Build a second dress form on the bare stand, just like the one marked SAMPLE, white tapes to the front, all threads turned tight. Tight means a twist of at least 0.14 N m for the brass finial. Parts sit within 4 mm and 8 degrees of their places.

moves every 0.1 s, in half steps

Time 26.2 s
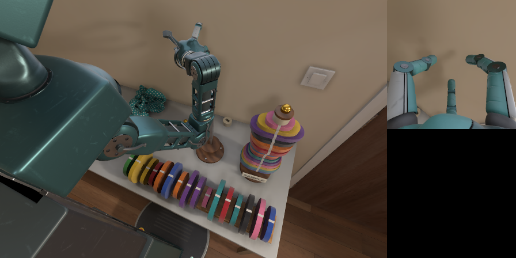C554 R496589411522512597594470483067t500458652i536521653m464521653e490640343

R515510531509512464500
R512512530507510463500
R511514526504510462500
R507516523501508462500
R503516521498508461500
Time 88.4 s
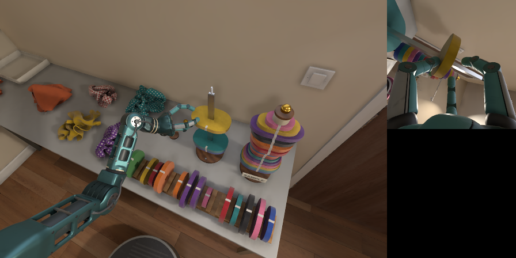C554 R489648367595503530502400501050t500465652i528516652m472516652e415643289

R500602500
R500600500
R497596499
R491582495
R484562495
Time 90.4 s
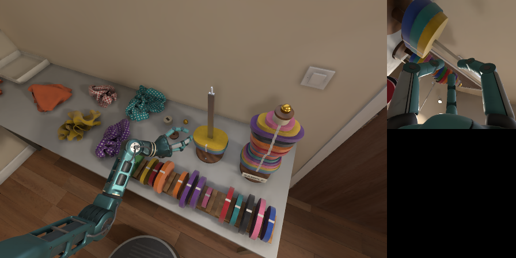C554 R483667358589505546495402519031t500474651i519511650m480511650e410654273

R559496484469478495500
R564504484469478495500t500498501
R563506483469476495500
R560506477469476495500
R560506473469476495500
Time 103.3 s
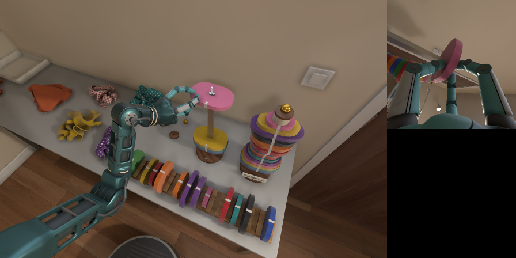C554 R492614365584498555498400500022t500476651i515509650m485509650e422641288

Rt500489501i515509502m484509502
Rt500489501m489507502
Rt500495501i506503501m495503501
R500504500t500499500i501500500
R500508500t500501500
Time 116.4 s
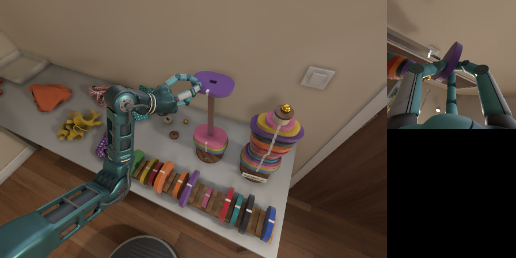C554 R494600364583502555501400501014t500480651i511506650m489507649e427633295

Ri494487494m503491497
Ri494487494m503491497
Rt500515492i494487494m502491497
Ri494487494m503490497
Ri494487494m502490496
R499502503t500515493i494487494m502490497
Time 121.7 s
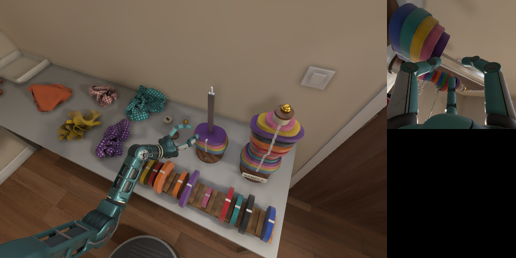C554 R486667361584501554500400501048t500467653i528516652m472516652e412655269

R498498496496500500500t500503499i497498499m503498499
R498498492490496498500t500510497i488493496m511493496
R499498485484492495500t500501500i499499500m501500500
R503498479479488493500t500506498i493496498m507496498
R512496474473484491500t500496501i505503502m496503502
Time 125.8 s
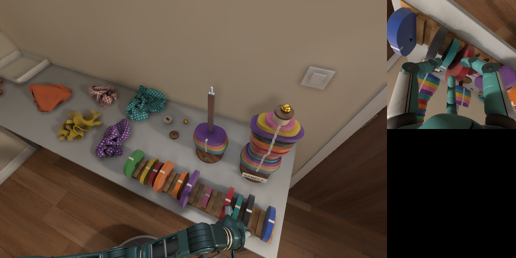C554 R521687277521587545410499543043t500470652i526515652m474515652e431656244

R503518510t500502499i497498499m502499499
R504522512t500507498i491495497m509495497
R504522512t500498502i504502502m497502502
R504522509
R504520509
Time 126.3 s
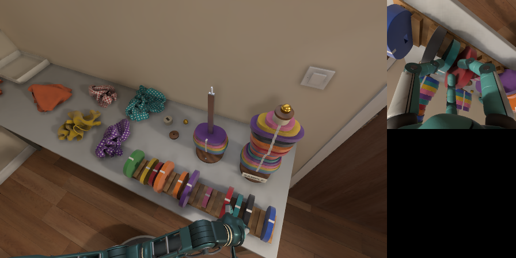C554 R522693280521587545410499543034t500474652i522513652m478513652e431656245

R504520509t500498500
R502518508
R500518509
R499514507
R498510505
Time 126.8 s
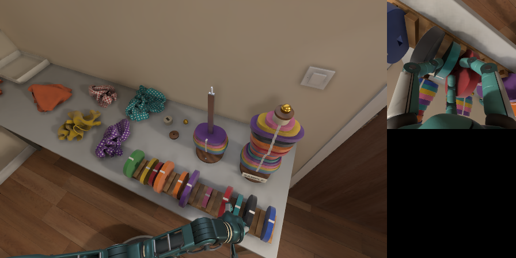C554 R522697282521587545410499543039t500472652i524514653m476514652e431656246

hold
hold
hold
Rt500505500i495497500m504498500
hold
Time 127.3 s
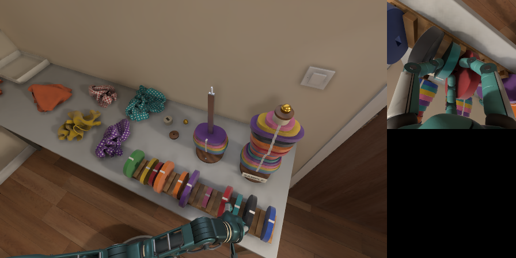C554 R522698282521587545410500543038t500473652i523514653m476514653e431656246

Rt500505500m504497500
Rt500505500i495497500m505497500
Rt500499500i495497500
Rt500499500i495497500m505497500
Ri499500499m506497499
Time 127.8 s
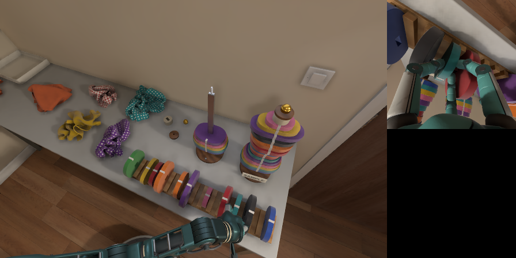C554 R522698282521587545410499543026t500475653i516509653m483510653e431656246

Rm506497499
Rm506497499
hold
Rm506497499
Rm506497499
Rm506497499
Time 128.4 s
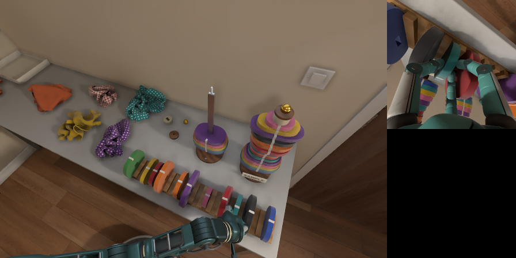C554 R522698282521587545410499543024t500474653i517510652m487507654e431656246

Rm506496499
Rm507496499
hold
Rt500503499i499500500m504497498
Rt500509496i492495496m511494493
Rt500515494i485491492m517490488
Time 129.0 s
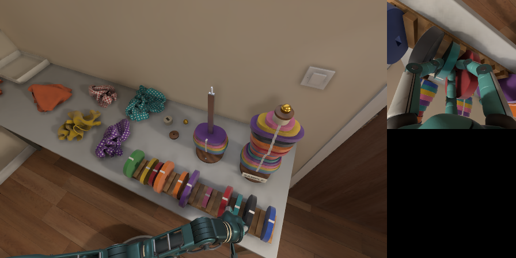C554 R522698282521587545410499543020t500474653i516509652m490505654e431656246

Rt500518492i483490490m521488485
R500496500i488493493
R500488500i492495496
R500474500i493496496
R501458502
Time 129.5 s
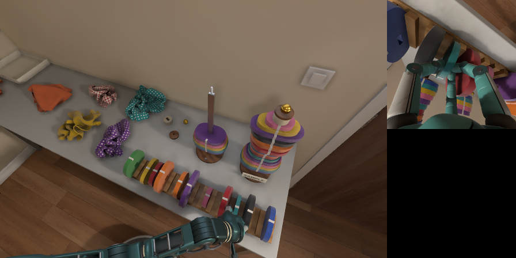C554 R522695282521587545410499543009t500477652i507504648m493504652e432656246

R503440501505502502500
R504422500513504503500
R508408498521506506500
R510400497528508506500
R507400505531512509500
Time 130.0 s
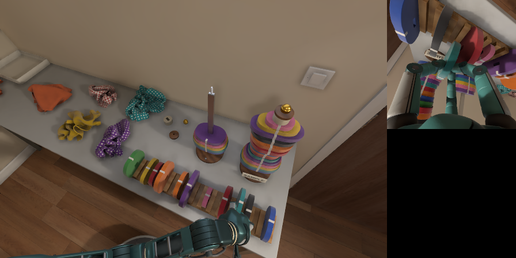C554 R523678282521583552412493546009t500477652i507504647m493504652e437653246

R503404521533514508500
R497414544535516507500
R490424565535516507500i494497497m517488488
R482430578535516507500m517488488
R481434579534518506500m517488487
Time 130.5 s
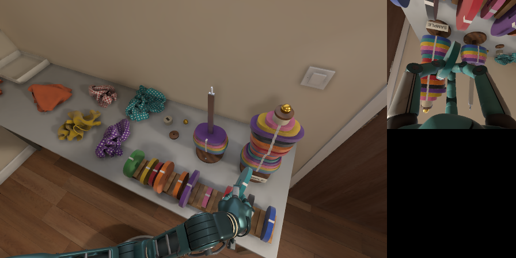C554 R523655293524565572420472553009t500477652i507504647m493504652e442650248

R478436578535518507500m517488487
R476436574535518507500m517488487
R474436569536518509500t500516493m517488487
R471438563536518509500m517488487
R471438559534516510500m517488487
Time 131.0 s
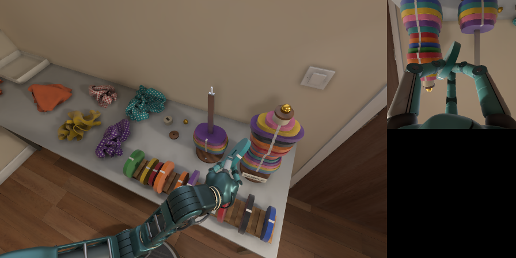C554 R517636314535541584432449553009t500477652i507504648m493504652e441649255

R469438555534516510500m517487487
R467440552535516512500m517487487
R466442548535516512500m517487487
R465444542534516515500m517487487
R465444537534514515500m517487487
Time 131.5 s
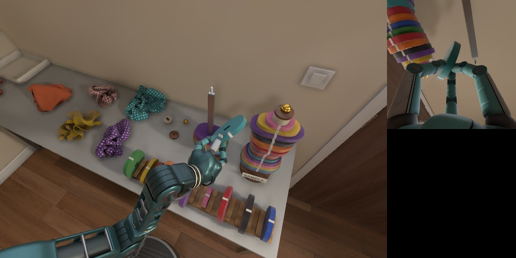C554 R508620327545519587446428543009t500477652i507504648m493504652e438649262

R465446533534514515500m517487487
R463448529534514515500i495497497m517487487
R463452525533514517500m516487487
R462456523533514517500m516487487
R465460524531514518500m516486487
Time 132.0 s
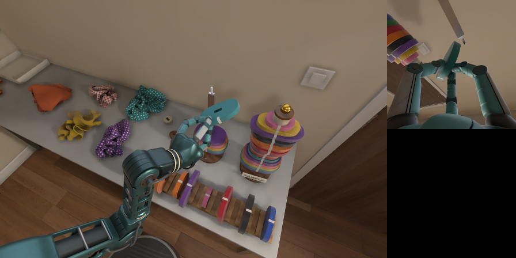C554 R499607334555500584462411525009t500477652i507504648m493504652e435648268

R468466531529516519500m516486487
R477472545525520519500t499516493m516486487
R485482561520522522500t499516493m516486487
R492490575518524522500t499516493m516486487
R498492581516526523500t499516493m516486487
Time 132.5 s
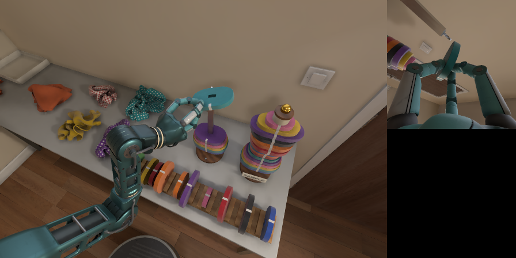C554 R495601344568495573481403511009t500477652i507504648m493504652e431643280

R498494581513526522500t499516493m516486487
R499494574512524521500t499516493m516486487
R498496559511520517500t499516493m516486487
R498496541508514512500t499516493m516486487
R500498522504508507500t499516493m516486487
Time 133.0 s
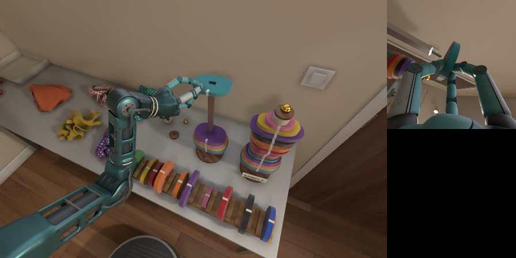C554 R495600363583501556500400502009t500477652i507504648m493504652e428633294

Rt499516493i496498498m516486487
Rt499516493m516485487
Rt499516493m516485487
R500500500t499516493m516485487
Rt499516493m516485487
Rt499516493m516485487
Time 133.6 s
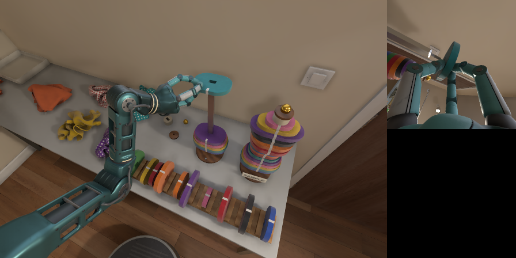C554 R495600364583502555502400501009t500477652i507504648m493504652e428632295

Rt499516493m516485487
Rt499516493m516485487
R500500500503500501500t499517493m516485487
R498504501505500502500t499517493m516485487
R498512501508500503500t499516493m516485487
R499522503508500503500t499516493m516485486
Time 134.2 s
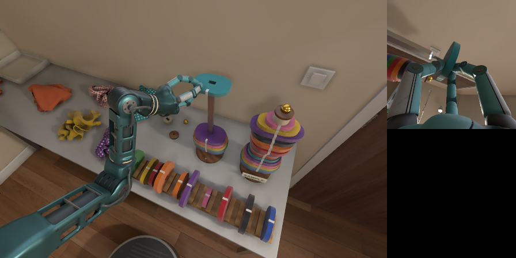C554 R495601364583501555503400497009t500477652i507504648m493504652e428633294

R500530500506500504500t499516493m516485486
R500536500m516485486
R500538500m516485486
R498540501m516485486
R498532501t499516492m516485486
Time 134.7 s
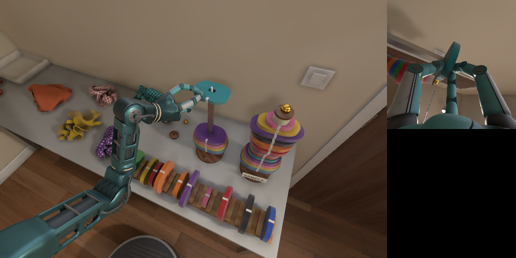C554 R495611364583501555504400495009t500477652i507504648m493504652e426638290

R500524500t499516492i497498498m516485486
R500514500t499516493m516485487
Rt499516493m516485487
R500500500t499516493m516485487
Rt499516493m516484487
Rt499516493m516484487
Rt500508497i498499499m508492494
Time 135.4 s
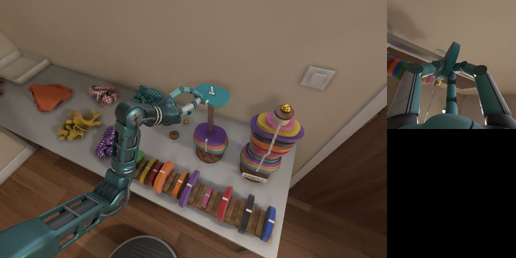C554 R495613364583501555504400495009t500478652i507504648m493504652e425640289

Rt500500499i499500500m501500500
R500500500t500499500i501500500m499500500
Rt500499500i502501500m499501500
Rt500499500i503501500m499501499
Rt500499499i503502500m498501499
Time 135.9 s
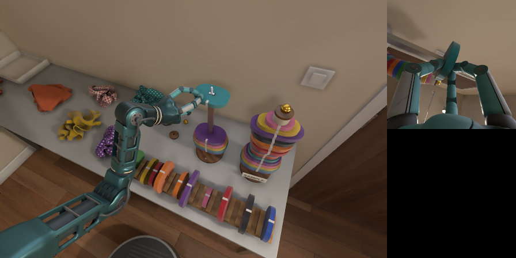C554 R495613364583501555504400495015t500473653i509505648m491505652e425640289

Rt500493499i513507502m488507499
Rt500487499i517510503m477513499
Rt500488500i515509503m481511500
Rt500495501i509505503m489506501
R500502500m498501501
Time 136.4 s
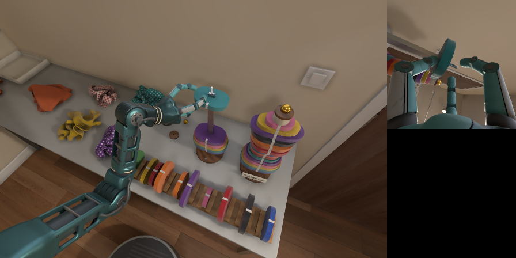C554 R495613364583501555504400495052t500460652i526515651m471517652e425640289

R500506500i502501501
R500518500t500501500
R500532500
R500552500
R498570501
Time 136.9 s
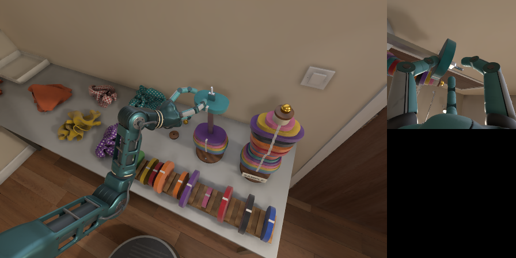C554 R495618364583501555504400495052t500462653i528516652m472516652e424643286

R497584499
R497592499
R499596498
R500598500
R499596498
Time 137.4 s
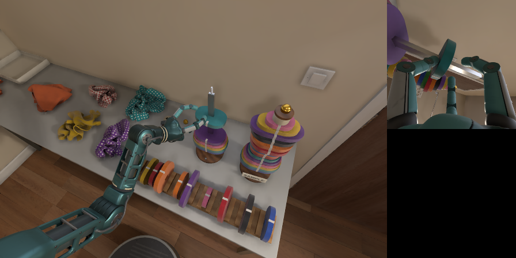C554 R494640364583501555504400495052t500462653i528516652m472516652e419650277

R499592498
R494580496
R488564493
R480544486
R473524482
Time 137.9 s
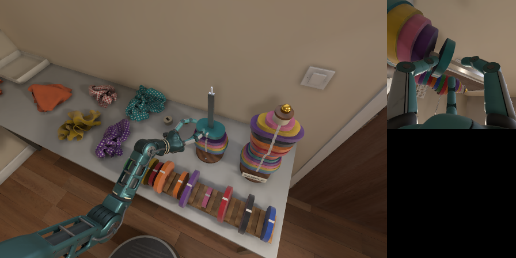C554 R492661363583501555504400495052t500462653i528516652m472516652e416653272

R473508482
R478502486
R487500491t500501500
Rt500503500
Rt500504500
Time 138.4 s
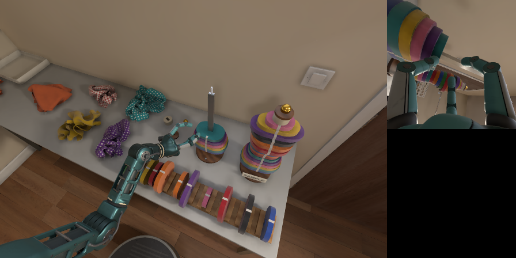C554 R488662360583501555504400495051t500463653i528516652m472516652e413656268

Rt500504500
Rt500503500
R496496497499500498500t500505500i498499500m502499500
R491486491498496496500t500506498i493496498m507496498
R482472482496492491500t500502500i499499500m501499500
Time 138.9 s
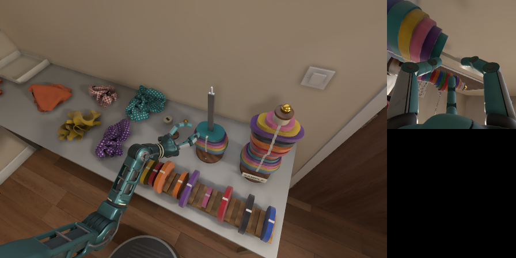C554 R487661359583500556503400496043t500470652i526515652m474515652e412656267

R472456471492488488500t500505498i494497498m506497498
R459452462488484486500t500499501i502501501m498501501
R449458456484480486500
R440480456480478487500
R434508457476480492500
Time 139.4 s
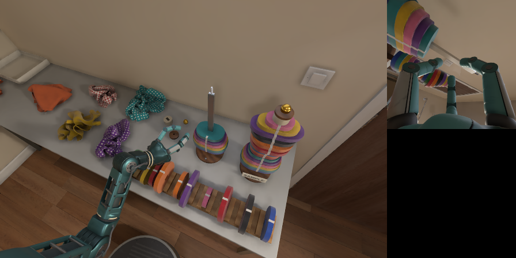C554 R476652350573500568492401508042t500471652i525514652m475515652e407660256

R428534457471480496500
R424548455469480500500
R425554452468480502500
R428554449469482504500
R428550444469480504500
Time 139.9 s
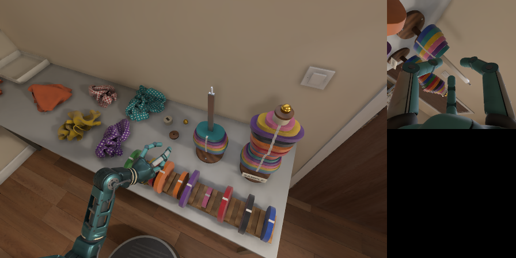C554 R456664338560519577489406532042t500470652i525515652m474515652e400663242

R431546441470480502500
R433544437470478502500
R434542434469478504500
R442542437469478504500
R453546445469480504500
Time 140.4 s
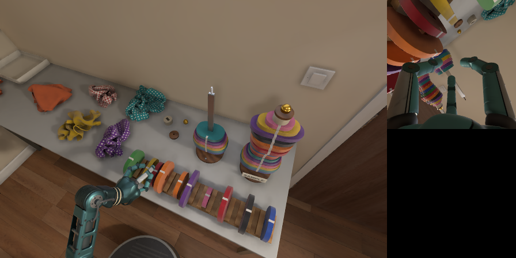C554 R439676322544543579483418554042t500470652i525515652m474515652e396662227

R472552460469484504500
R488554479471486505500
R501550493478490504500
R506540499484494503500
R505524502491498500500
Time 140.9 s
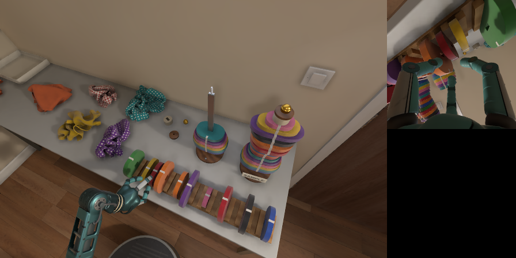C554 R435689316534561572479430569042t500470652i525515652m474515652e395662226

R503510501496498500500
hold
hold
hold
hold
R502506504t500502500i498499500m502499500
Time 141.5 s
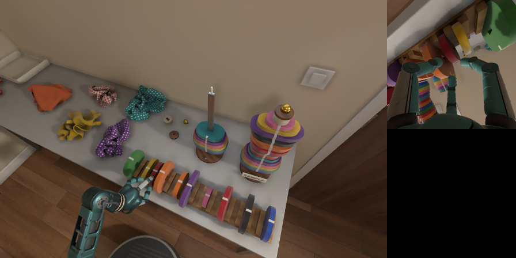C554 R436690316533562571478432570042t500470652i525515652m474515652e396662227

R504514507t500506498i493496497m507496497
R507524510t500502499i498499499m502499499
R509532513t500500501i501501501m499500501
R510536515t500498501i503502502
R507536514
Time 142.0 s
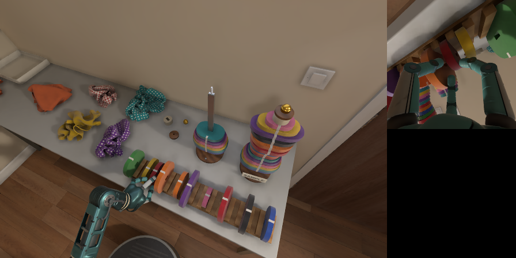C554 R437696319533562571478432570038t500472652i524514652m476514652e396663229

R505528511
R504518507
R502510504
hold
hold
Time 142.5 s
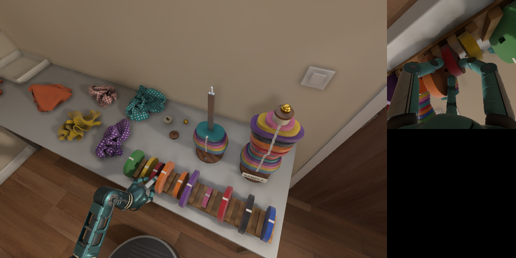C554 R438700321533562571478431569039t500472652i523514652m475514653e396663230

Ri501501500
Rt500502500i498499500m503498500
Rt500504500i496498500m505497500
Rt500504500
Rt500504500i496498500m505497500
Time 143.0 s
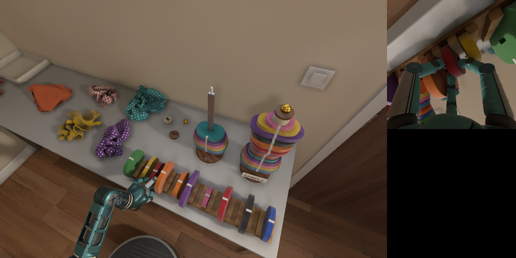C554 R438701321533562571478432570031t500476652i521512652m479512653e396663230

Rt500504500i496498500m505497500
Rt500505500i501500500m505497500
Rt500505500m500500499
Rt500506500
Rt500506500
